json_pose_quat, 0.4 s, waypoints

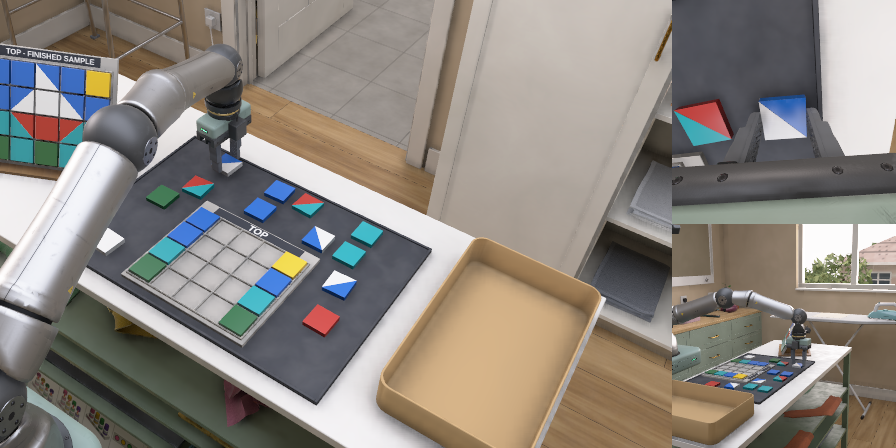R 727 171 889, 0 0 -100, 100 -6 0, 45. Base. Camera -135 -557 1818, 63 33 -70, 53 -85 7
{"arm": {"position": [0.727, 0.171, 0.889], "rotation": [0.002, -0.727, -0.686, 0.000], "gripper": 0.045}, "base": [0.000, 0.000, 0.000]}

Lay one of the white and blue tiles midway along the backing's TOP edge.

{"arm": {"position": [0.703, 0.144, 0.917], "rotation": [0.002, -0.804, -0.594, -0.001], "gripper": 0.039}}
